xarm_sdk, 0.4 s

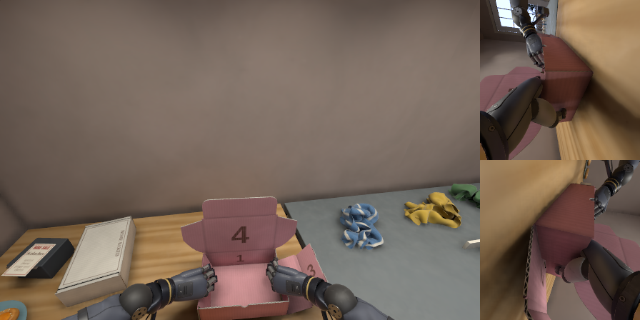R 480 -218 38, 83 -10 -55, 12 99 1, 0, tips 12 42 123, 19 54 125, 3 54 125, -12 54 121, -29 50 109. L 498 27 41, 66 -25 -70, 25 96 -12, 15, tips 14 -36 122, 21 -68 125, 4 -65 125, -13 -61 121, -28 -63 109. Base. Head -12 30. Camera 135 -16 686, 85 -18 -49, -21 -98 0
right.set_servo_cartesian([479.6, -218.2, 38.3, 179.4, 56.5, 172.5])
right.set_gripper_position(0)
right.move_thumb(12.1, 42.1, 123.3)
right.move_index(18.5, 53.9, 124.9)
right.move_middle(3.5, 53.6, 125.0)
right.move_ring(-12.1, 53.6, 121.3)
right.move_little(-28.7, 50.0, 108.7)
left.set_servo_cartesian([498.2, 27.3, 41.2, -170.7, 44.4, 172.2])
left.set_gripper_position(134)
left.move_thumb(14.0, -36.3, 122.1)
left.move_index(21.2, -67.9, 125.2)
left.move_middle(3.5, -64.9, 125.1)
left.move_ring(-12.8, -61.4, 121.3)
left.move_little(-27.8, -63.2, 108.9)
base.move(0.0, 0.0, 0.0)
head.move(-11.9, 29.8)

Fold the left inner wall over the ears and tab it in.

right.set_servo_cartesian([479.5, -221.0, 25.9, 179.7, 57.1, 173.1])
right.move_thumb(19.8, 75.9, 104.5)
right.move_index(19.5, 35.1, 115.9)
right.move_middle(4.6, 43.3, 119.9)
right.move_ring(-11.4, 48.9, 119.2)
right.move_little(-27.3, 49.4, 108.4)
left.set_servo_cartesian([502.9, 26.4, 16.6, -177.4, 38.5, 172.1])
left.set_gripper_position(1)
left.move_thumb(19.0, -59.5, 112.5)
left.move_index(20.4, -50.7, 120.2)
left.move_middle(4.7, -55.5, 122.0)
left.move_ring(-12.5, -58.5, 120.1)
left.move_little(-27.8, -62.1, 108.9)
base.move(-0.1, 0.0, 0.0)
